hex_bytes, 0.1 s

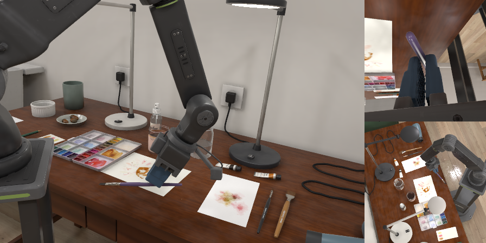R -33 336 562, -47 88 4, -8 0 -100, 6. Camera 406, 3 33 94, 100 -8 0

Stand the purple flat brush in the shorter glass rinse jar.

7D07667807A888A752FF5
